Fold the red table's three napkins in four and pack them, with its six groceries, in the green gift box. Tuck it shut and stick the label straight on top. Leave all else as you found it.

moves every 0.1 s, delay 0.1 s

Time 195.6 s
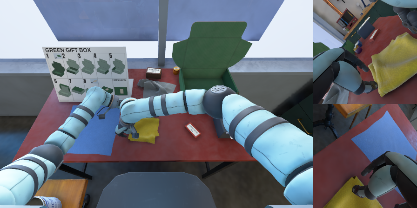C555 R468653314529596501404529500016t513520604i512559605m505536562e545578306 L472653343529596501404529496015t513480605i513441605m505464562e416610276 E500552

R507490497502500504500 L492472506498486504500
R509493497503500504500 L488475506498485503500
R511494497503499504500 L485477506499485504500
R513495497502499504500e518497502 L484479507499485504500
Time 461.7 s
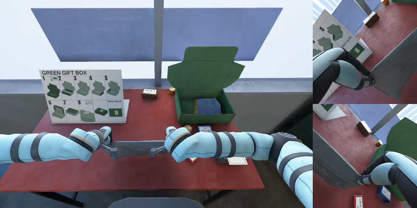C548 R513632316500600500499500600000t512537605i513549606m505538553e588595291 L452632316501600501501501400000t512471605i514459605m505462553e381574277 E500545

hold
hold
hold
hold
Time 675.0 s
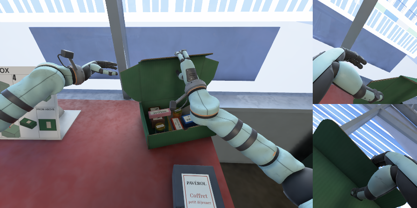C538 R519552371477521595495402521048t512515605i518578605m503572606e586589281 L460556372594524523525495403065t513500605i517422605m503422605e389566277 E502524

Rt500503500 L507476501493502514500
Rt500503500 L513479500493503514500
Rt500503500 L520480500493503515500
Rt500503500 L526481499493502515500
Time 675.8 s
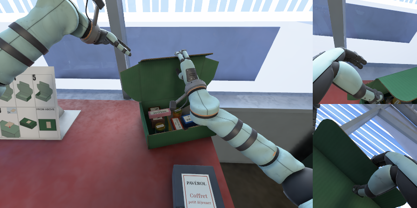C538 R519552371477521595495402521041t513521605i518578605m503572606e586589281 L476539373575566505522483404065t513500605i517422605m503422605e408541291 E502524

Rt500503500 L524497500495502511500
Rt500503500 L520507501497501506500
Rt500503500 L516515502
L511517503
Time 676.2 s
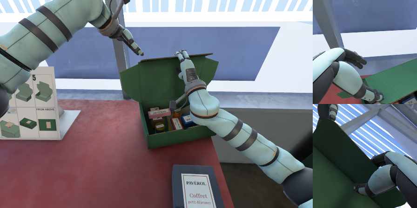C538 R519552371477521595495402521038t513525605i518578605m503572606e586589281 L485541373566575499522479405065t513500605i517422605m503422605e422534295 E502524

Rt500502500 L507514502
Rt500503500 L503508500
Rt500503500 Lt499499500
Rt500503500
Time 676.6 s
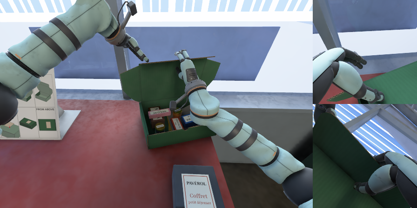C538 R519552371477521595495402521035t513527605i518577605m503572606e586589281 L488546374566575499522479405066t514501604i517422605m503422605e423538296 E502524

Rt500503500 Lt498498500
Rt499504500
hold
Rt500504500 Lt497498500
Rt500504500
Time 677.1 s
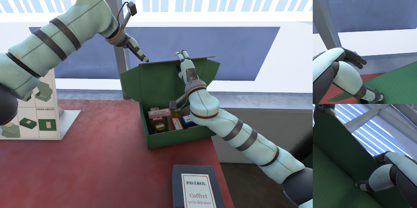C538 R519552371477521595495402521031t513531605i518577605m503572606e586589281 L488546374566575499522479405066t514500604i517422605m503422605e423538296 E502524

Rt500504500e499497501 Lt497498500
Rt500504498i500495500m500498499
R500499499t502514494i500487500m500493499 Lt497498500
Rt500501500i500494500m500495500 Lt497498500
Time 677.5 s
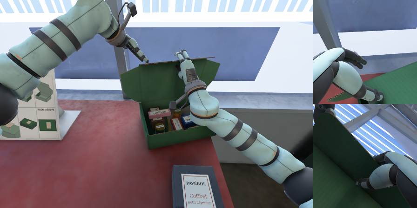C538 R519552371477521595495402520026t513536605i518577605m503572605e586588281 L488547375566575499522479405065t513500604i517422605m503422605e423538296 E502524

R500499500501500500500i500495500m500495500
R500499499i500495500m500496501
R500501499502500501500i500495500m500495500 Lt496498500
R500502499i500501500m500495500
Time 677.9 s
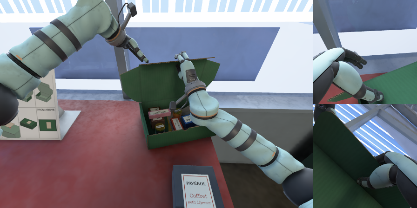C538 R519553372477520595495402520017t513538604i518568605m503566605e586589281 L488547375566575499522479405065t513499604i517422605m503422605e423538296 E502524

R500504499503500500500i500503500m500495500
R500505499503500500500t501506498i500496500m500498500 Lt499499500
R500505499503500501500t502518492i500485498m500493498 Lt502501500
R500503500t504529484i499477495m500488496
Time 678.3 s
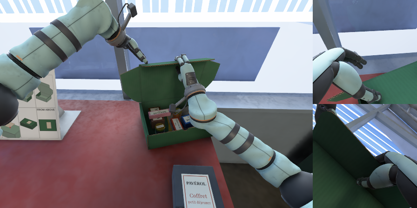C538 R519554372477516596496401516016t513538604i518568605m503564606e585592280 L488547375566575499522479405063t510498604i517422605m503422605e423538296 E502524

R500502500501500501500t504527482i499478493m500486495
Rt503518488i499480494
R501502500500500500500m501488496 Lt501501500
hold
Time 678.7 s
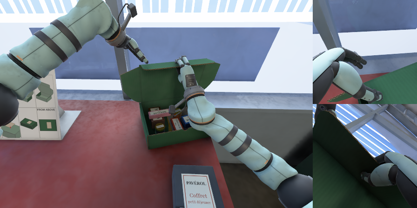C538 R519555372477513596497401513000t514551599i517561605m503561605e584593280 L488547375566575499522479405064t512499604i517422605m503422605e423538297 E502524

hold
R500502501 L503499498
L505499496
L506499494
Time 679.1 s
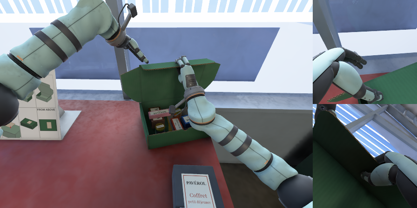C538 R519555372477513596497401513000t514551599i517561605m504561605e584593280 L488547375566575499522479405065t512499605i517422605m503422605e423538297 E502524

L506500493
L505501494
L504501496
L502502497
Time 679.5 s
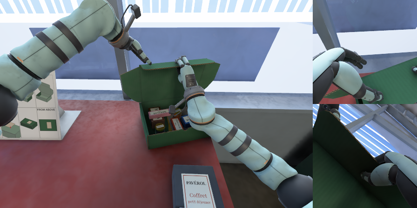C538 R519555372477513596497401513000t514551599i517561605m504561605e584593280 L491547372566575499522479405065t513499605i517422605m503422605e423538297 E502524

L501504497
L500507498
L500508499
L500508499
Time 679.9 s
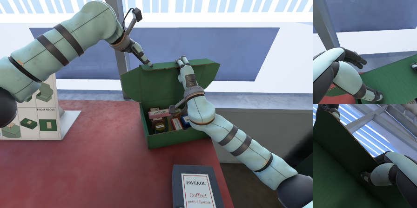C538 R519555372477513596497401513000t514551599i517561605m504561605e584593280 L491549371566575499522479405065t513499605i517422605m503422605e422539297 E502524

L501506499
Rt503519486i500482494m500490497 L502504498t497499500
L502502498
Lt496499500
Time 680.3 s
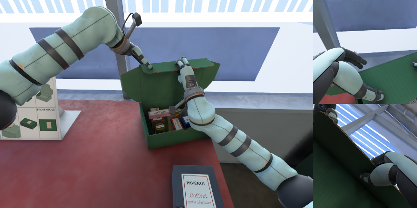C538 R519555372477513596497401513000t514549600i517559605m504560604e584594279 L491552371566575499522479405066t515500604i517422605m503422605e421541296 E502524

Lt495499500
Rt502516490i499487497m500493498
Rt501506497i500496499m500498499
R500498500t500499500i500501500m500501500 Lt494498500
Rt500499500i500501500m500501500
Rt500498500i500502500m500502500 Lt494498500
